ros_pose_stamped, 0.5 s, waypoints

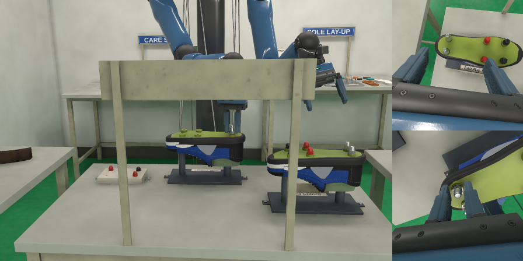R 538 123 971, 0 0 -100, -20 -98 0, 25. L 639 408 1085, 61 21 -77, 6 -97 -21, 94. Base. Camera 1803 151 1304, -96 -12 -26, -12 99 -2
right_pose: {position: {x: 0.5383, y: 0.1229, z: 0.9710}, orientation: {x: 0.995, y: -0.100, z: -0.002, w: 0.001}}
right_gripper: {position: 0.0253}
left_pose: {position: {x: 0.6395, y: 0.4082, z: 1.0850}, orientation: {x: -0.940, y: 0.004, z: -0.323, w: 0.112}}
left_gripper: {position: 0.0940}
base: {forward: 0.0000, left: 0.0000, turn_left: 0.000}

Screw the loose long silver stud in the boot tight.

right_pose: {position: {x: 0.5382, y: 0.1229, z: 0.9709}, orientation: {x: 0.995, y: -0.101, z: -0.002, w: 0.001}}
right_gripper: {position: 0.0093}
left_pose: {position: {x: 0.6394, y: 0.4081, z: 1.0851}, orientation: {x: -0.940, y: 0.004, z: -0.323, w: 0.112}}
base: {forward: -0.0002, left: 0.0001, turn_left: 0.000}
